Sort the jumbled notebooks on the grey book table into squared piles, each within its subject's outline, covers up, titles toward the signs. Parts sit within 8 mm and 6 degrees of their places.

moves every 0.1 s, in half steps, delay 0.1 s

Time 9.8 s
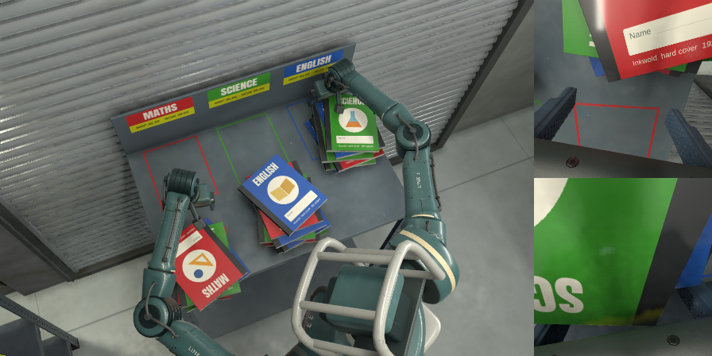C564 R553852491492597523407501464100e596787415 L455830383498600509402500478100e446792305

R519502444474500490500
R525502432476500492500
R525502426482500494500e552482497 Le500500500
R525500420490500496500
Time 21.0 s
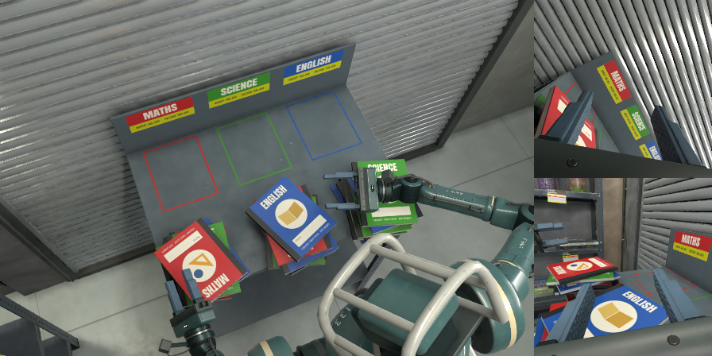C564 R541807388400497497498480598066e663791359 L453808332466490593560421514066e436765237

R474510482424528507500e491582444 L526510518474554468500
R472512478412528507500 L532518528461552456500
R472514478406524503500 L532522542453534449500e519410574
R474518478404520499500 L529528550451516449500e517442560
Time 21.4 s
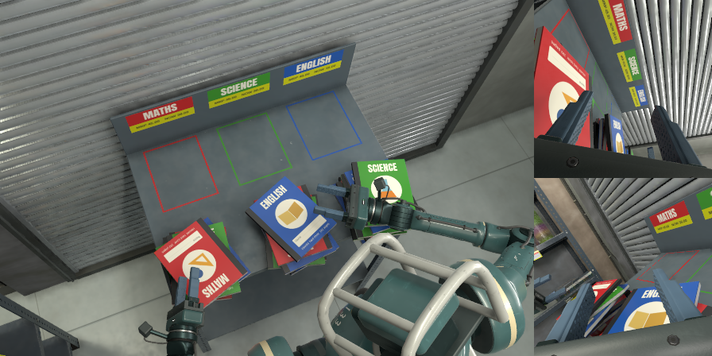C564 R535808383402495522518537591066e660806349 L460811336507512599543410508066e434737256

R474520478406516497500 L525532552457502454500e507476546
R474522480408512493500 L517530550466494462500e500500536
R476524484414510489500e444540485 L510520530480494478500
R478524488424508489500e444532499 L504508510
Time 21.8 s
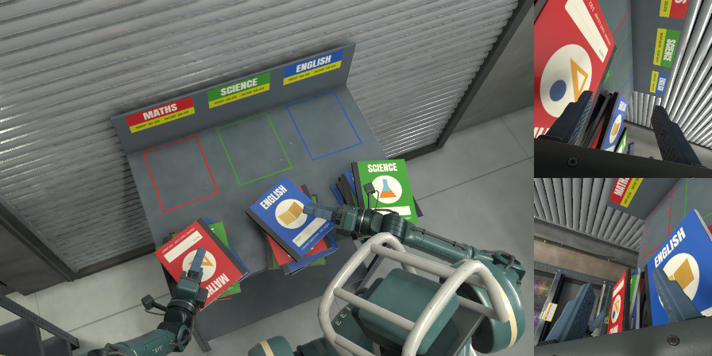C564 R530812379406517530529586543066e651820339 L465818347520537591513407535066e436730267

R478526492436504489500e450520513 L502500500500498498500
R478526496450502487500e458508520 L500498500
R486516500470502492500
hold
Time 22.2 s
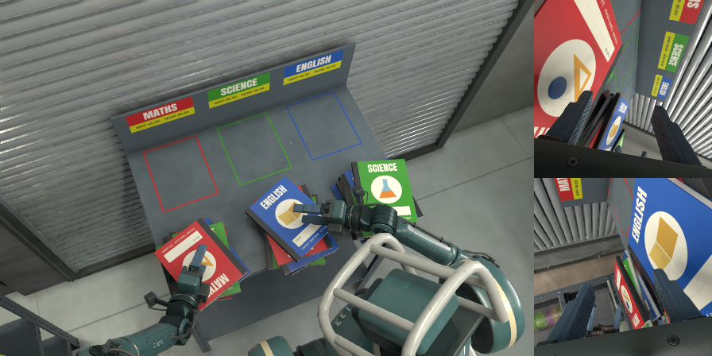C564 R525818377409537520537593496066e640825341 L466819348520539590509408538066e436731268

hold
hold
R482514512502498500500 L496516508
R466528520 L496530516
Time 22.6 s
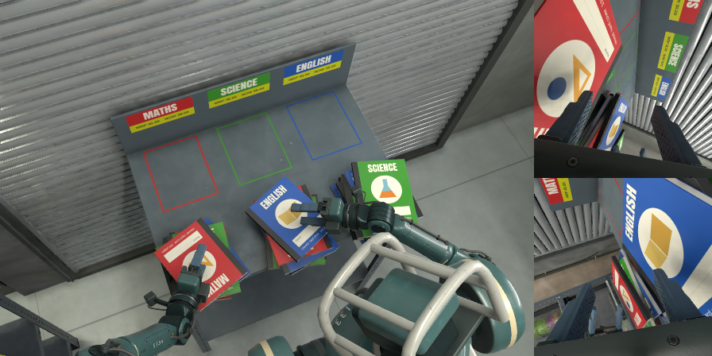C564 R524818377410539519538592492066e639825341 L465819348520539590509408538066e435731268

R472528516502500500500 L496532512498500500500
R492522504 L498524502
R508512492 L504510488
R518508484 L510506476e500500494
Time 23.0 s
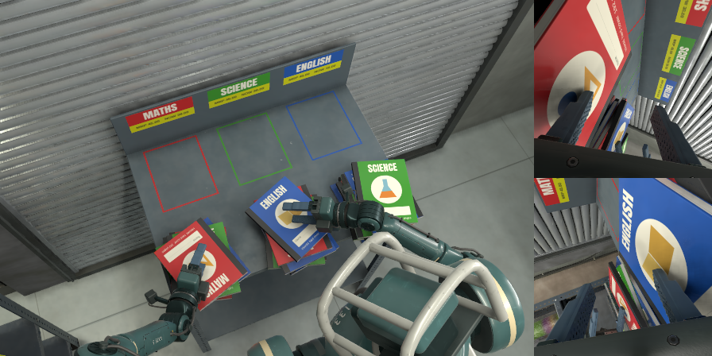C564 R519823380410538519538592493065e635825342 L465824350520539590509408538065e434737270

R530508476 L514508462e502498492
R540508468 L519506454
R546508463 L516506456
R544508465 L512504466
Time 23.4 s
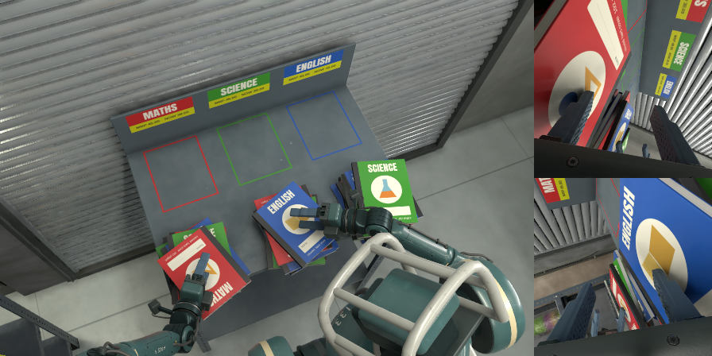C564 R525823375409538519537593493064e641825338 L468824343520539590509408538064e434736267

R536508472e538492472 L508496478
R526506478 L506484478500498500492
R516496486 L515482446512488500500e498504474
R518486490500502500493 L525490406524478500480e489550448
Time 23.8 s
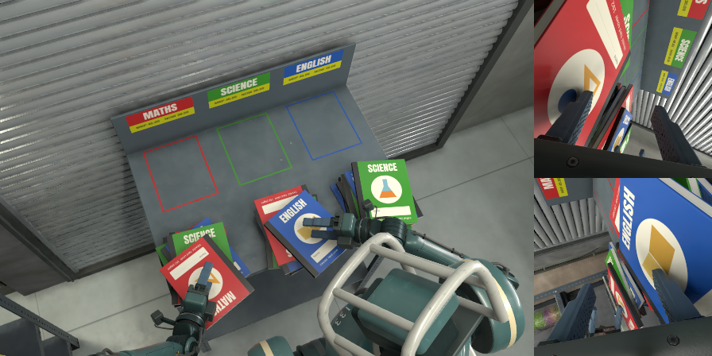C564 R532823369409538519537593493064e650824333 L470823337519539590508408538063e434734264

R546484483504512508500e560474469 L529504388530472498500e485594422
R578488471510524518481e601450431 L529514390532472498482
R590498465512528524500e603444397 L523524414530474500500
R584506465512526524500e577450375 L513536446524478500500
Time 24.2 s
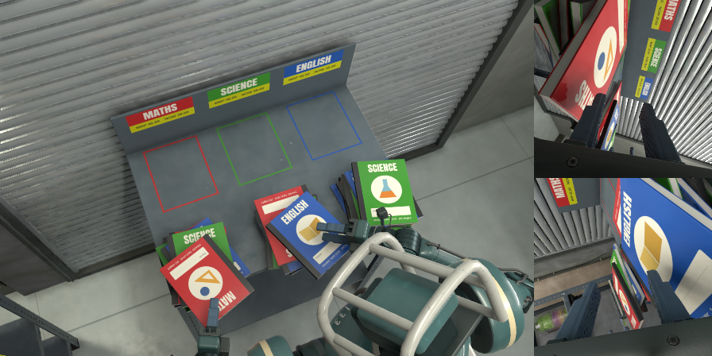C564 R542821366410532529531595493049e662818325 L475823316502520598503402520034e432750249

R578514467510526524487e548458357 L506544470520480500500
R564532475512528524500 L502544490518484498500e549592423
R548552481512530526500 L500544510514488498500e545582451
R522556494510526522500 L494530536
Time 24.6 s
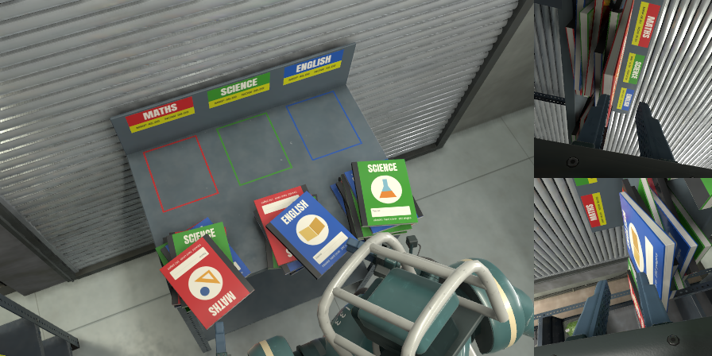C564 R559824358413512547512599497030e672809296 L477831308487504599501400504030e441774228

R498550506508518514500 L489512556502498500470
R474532520 L491502550
R460512530500504502470 L496500530
R466502526 L498502512498500500500
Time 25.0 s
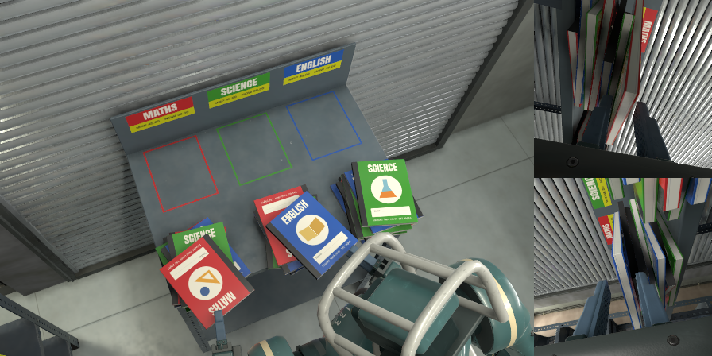C564 R559834359419499559500600502030e661815282 L476835318484500599501400500021e446783225

R480500514
R490500506 L500492500
L500480500
R500494502 L500458506
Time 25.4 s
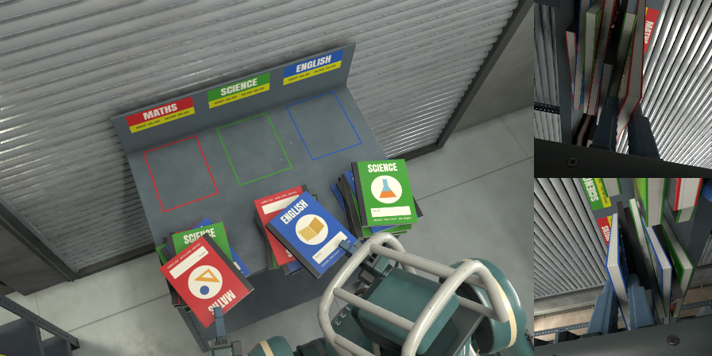C564 R554834363420499560500600501012e656820285 L476835319484501599500400501012e445784225

R500480500 L498436514
R496456504 L496426522
R490436508 L498432524
R484428514 L498454518
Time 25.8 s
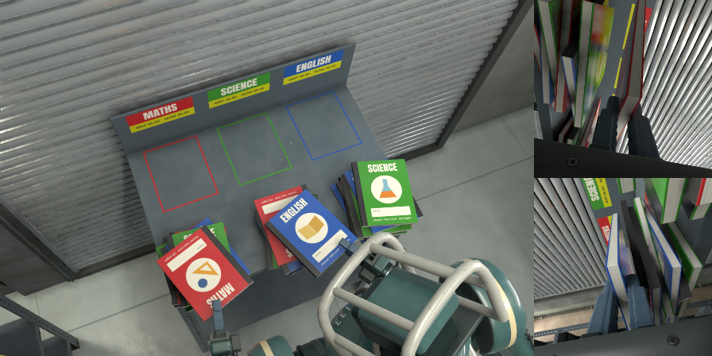C564 R553830363420501560501600501012e656820285 L475823322484502599500400502012e440774230

R480432514502500504500 L498480508
R486454510
R494480504
R500496500
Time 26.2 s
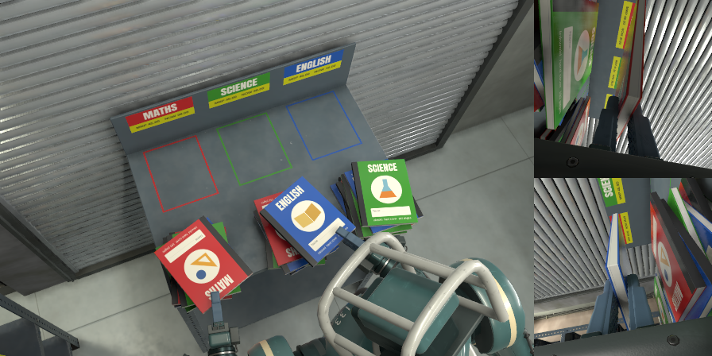C564 R550817366420500560501600501012e654823289 L475817324484502599500400502012e438770233

hold
R500498502
R502498520502500498500
R507496546504504494500
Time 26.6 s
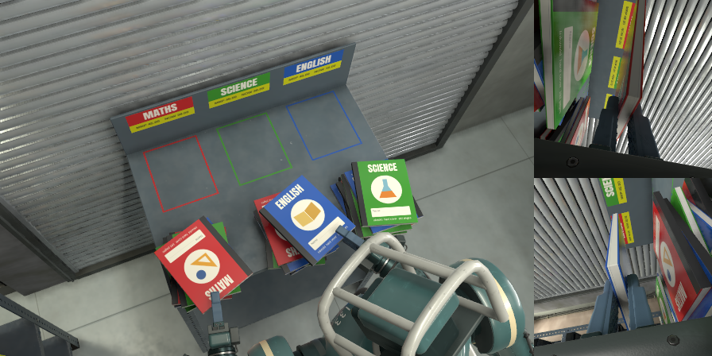C564 R550817367420500560501600501012e654823289 L475818324484502599500400502012e438770233

R511494572502506490500
R513494588500508488500e489518570
R515494604498512486500e483518580
R517500612494514488500e479514586
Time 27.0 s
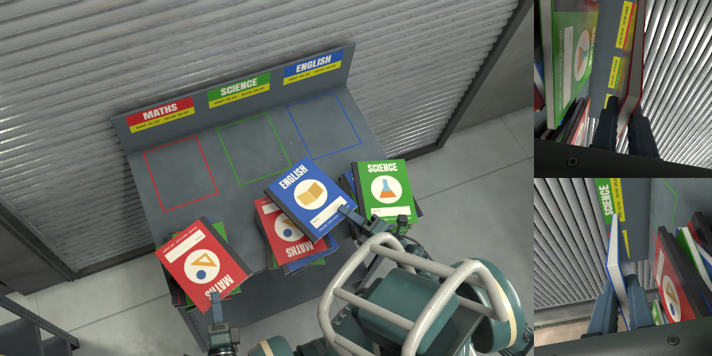C564 R552816383423507564510599501012e654826301 L475818324484502599500400502012e438770233

R521502622490518490500
R521504624484518492500
R521506628482520492500
R523510630480520494500
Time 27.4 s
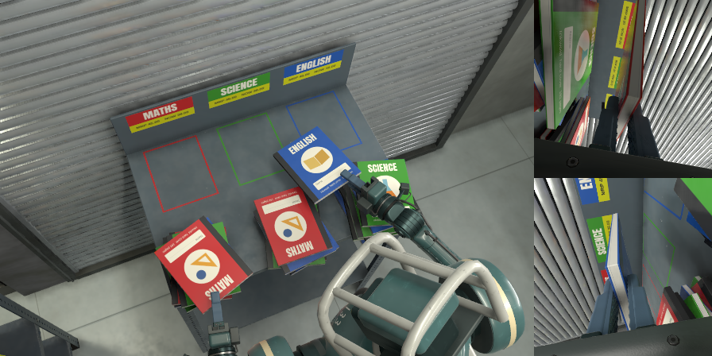C564 R556817410433520572519598490012e649827321 L475818324484502599500400502012e438770233

R523512624476520496500e457486588
R521514618474520496500e453484581
R519516610476520498500e453480575
R517520600478518500500e455476567
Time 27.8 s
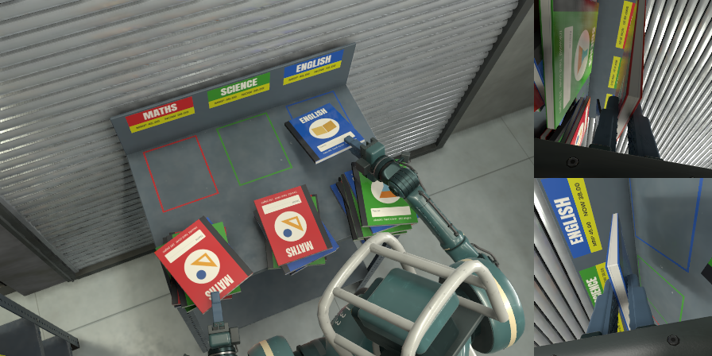C564 R561820437446537576520593469012e640824341 L475818324484502599500400502012e438770233

R515524584480514500500e457478554
R509528568484512500500
R506520540490508500500
R502510514
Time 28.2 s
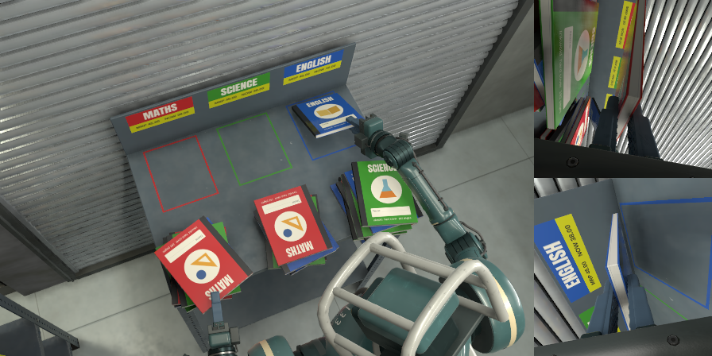C564 R564825454454548575517587454012e632819353 L475818324484502599500400502012e438770233

R500502500
hold
hold
hold
R496516506
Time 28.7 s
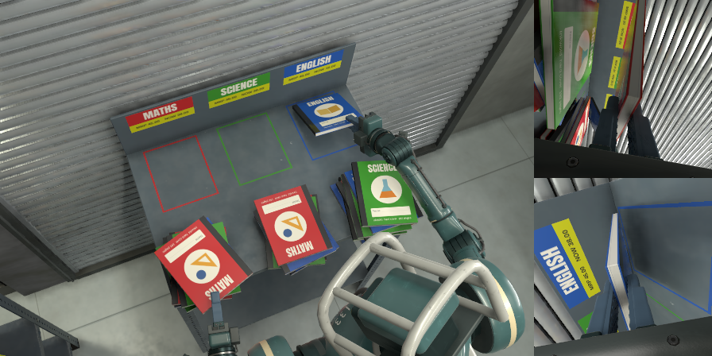C564 R564825455455549574517587453012e631819355 L475818324484502599500400502012e438770233

R492530512
R494528510502500500500
R498518506502500500512
hold
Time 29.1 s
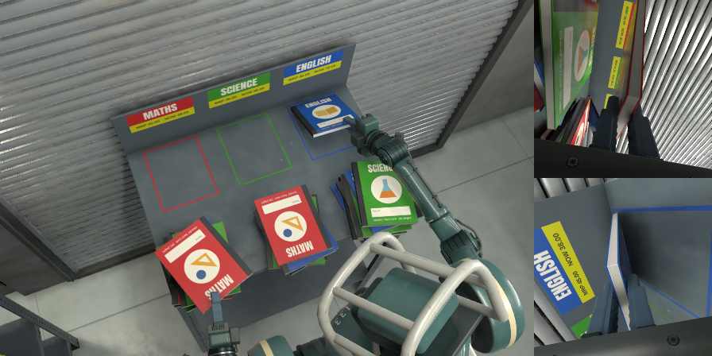C564 R563831457455549575517587454012e629819355 L475818324484502599500400502012e438770233

R500500498500500500515
R498496500
R498496502496500500510
R500506498490500498500
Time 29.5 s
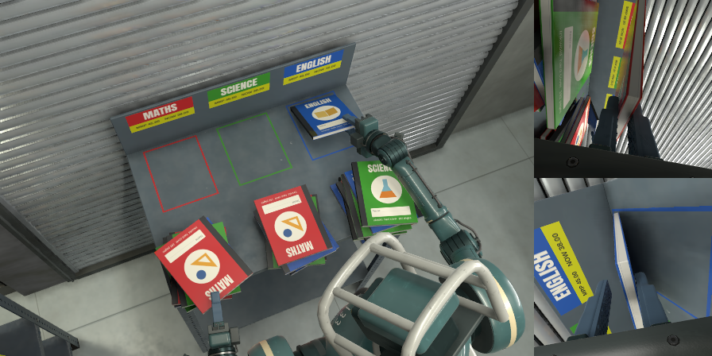C564 R563831457455549575518587454032e629819355 L475818324484502599500400502012e438770233

R504518494484500494516
R504528492476500492500
R502530494472500490520
R500534496470500490500
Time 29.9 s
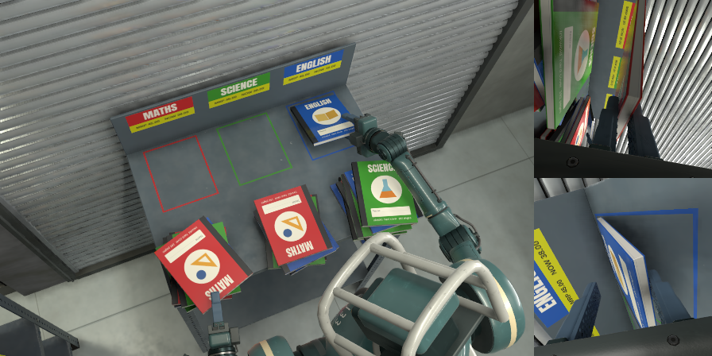C564 R563835456457561567521579442057e628817357 L475818324484502599500400502012e438770233

R500534498470500490519
R500532500476500492500
R500524504484500494519
R498512504490500496500
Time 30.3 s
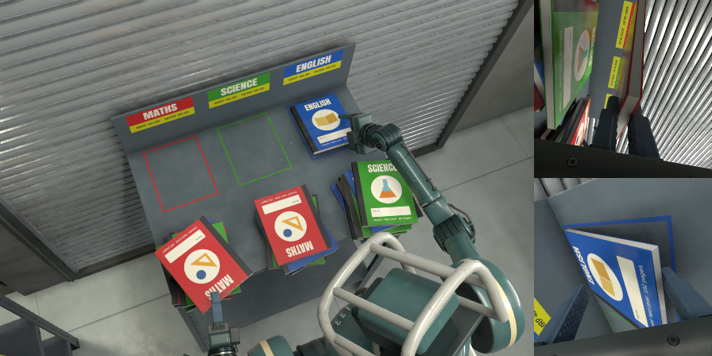C564 R563842456462575554526565428085e624813363 L475818324484502599500400502012e438770233

R498502504496500498520
R502500496
R504502490498500500500
R506506488488500496500
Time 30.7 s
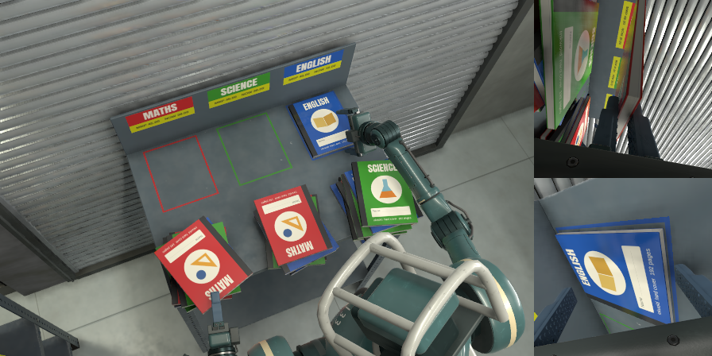C564 R563843456463577552527562426110e622812365 L475818324484502599500400502012e438770233

R502508492480500494500
R496506506484500494500
R492502520
R492500524
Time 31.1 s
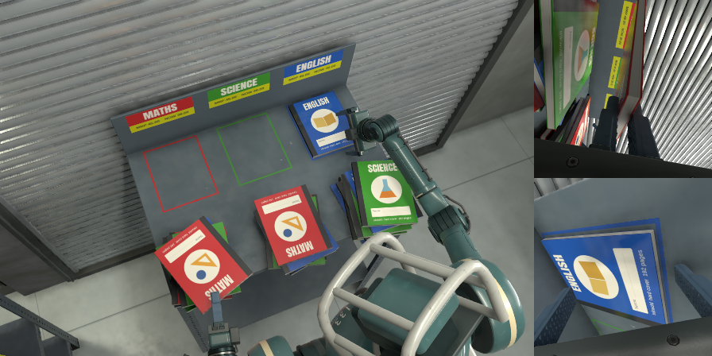C564 R563844456466584543529553420110e619809367 L475818324484502599500400502012e438770233

R492500520
hold
hold
hold
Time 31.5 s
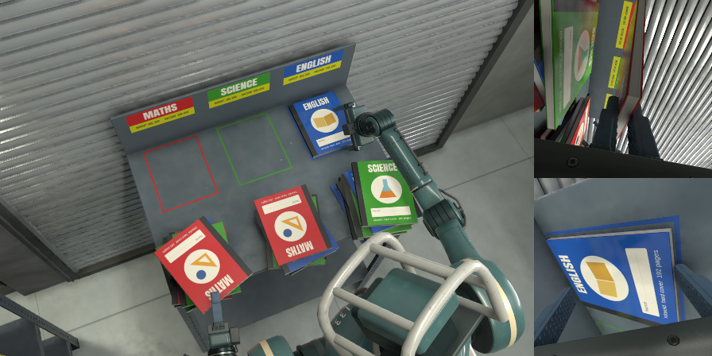C564 R562844460466584543529553420110e616806370 L475818324484502599500400502012e438770233

R498484500510508492460 L512502516500502500500
R492466498522514484460 L524506534496504496500
R488452492536520482460 L533506548492510494500
R490448486548524489460e508540466 L541504554490516490500
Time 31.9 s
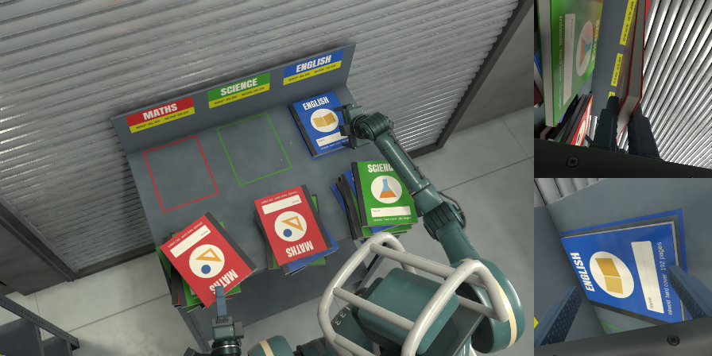C564 R561839459476580554528560425093e616807369 L478819329486505599498400505012e440775231

R488444478560522499460 L551502563488522486500
R486436470568516511460 L561500565488530482500
R488434462572502521465 L567494565490540478500
R491434454570486525500 L571492561492548476500
